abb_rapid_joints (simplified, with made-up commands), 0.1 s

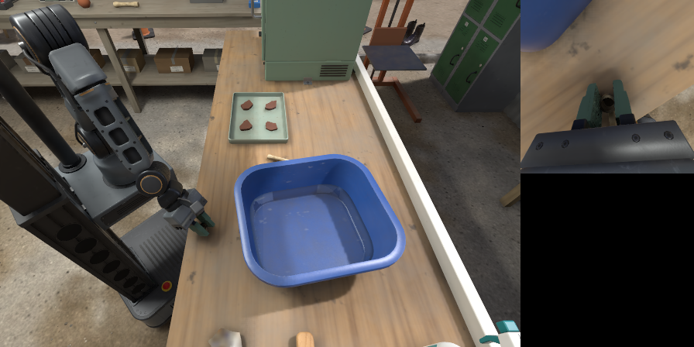R joints 88 8 140 120 12 46, 104 -399 38, 19 -59 -78, -95 -32 1, 19. Torso joints 444. Camera -27 -747 677, 45 45 -77, 71 -71 -1
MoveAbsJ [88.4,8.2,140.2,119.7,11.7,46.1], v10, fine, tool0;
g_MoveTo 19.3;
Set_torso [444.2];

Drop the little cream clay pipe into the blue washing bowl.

MoveAbsJ [85.4,2.5,140.3,124.7,4.8,48.1], v300, fine, tool0;
g_MoveTo 0.4;
